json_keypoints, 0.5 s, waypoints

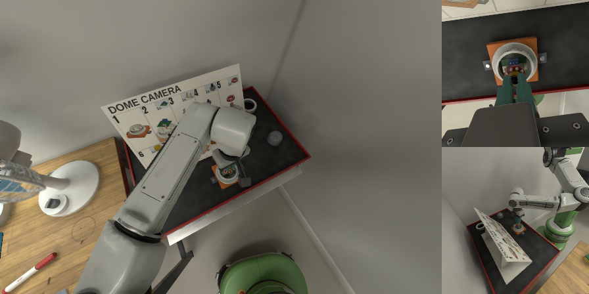R 656 125 97, 0 0 -100, 31 -95 0, 9. Base. Head -11 64. Camera 503 183 571, 43 -8 -90, -19 -98 0
{"arm": {"points": [656.6, 125.4, 216.9, 651.6, 139.2, 96.9, 660.8, 111.4, 96.9]}, "base": [0.0, 0.0, 0.000], "head": [-0.192, 1.118]}

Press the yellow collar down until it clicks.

{"arm": {"points": [655.8, 125.8, 198.3, 651.2, 139.8, 78.3, 660.4, 111.6, 78.4]}, "base": [0.3, 0.2, -0.001], "head": [-0.193, 1.116]}
